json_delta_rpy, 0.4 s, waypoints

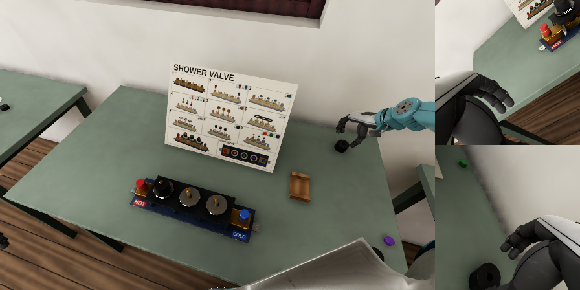R 440 -631 64, 0 0 -100, 100 -8 0, 55, tips 15 12 125, 24 82 126, 6 81 125. L 341 390 154, 0 0 -100, -90 44 0, 56, tips 15 -11 124, 24 -82 126, 6 -83 125. Base. Head -19 50. Camera 110 -24 621, 61 -20 -77, -32 -95 0

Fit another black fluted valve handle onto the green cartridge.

{"right": {"position": {"x": -1.9, "y": 0.3, "z": -36.4}, "rotation": {"roll": 0.0, "pitch": 0.1, "yaw": 0.1}, "thumb": {"thumb_x": 0.1, "thumb_y": 0.1, "thumb_z": 0.0}, "index": {"index_x": 0.0, "index_y": 0.2, "index_z": 0.0}, "middle": {"middle_x": 0.0, "middle_y": -0.3, "middle_z": -0.1}}, "left": {"position": {"x": 0.7, "y": -0.4, "z": 0.4}, "grip": 0.59, "thumb": {"thumb_x": 1.5, "thumb_y": 0.7, "thumb_z": 0.0}, "index": {"index_x": 0.0, "index_y": -0.7, "index_z": 0.0}, "middle": {"middle_x": 0.0, "middle_y": -0.3, "middle_z": 0.5}}, "base": {"forward": -0.1, "left": -0.1, "turn_left": 0.0}}
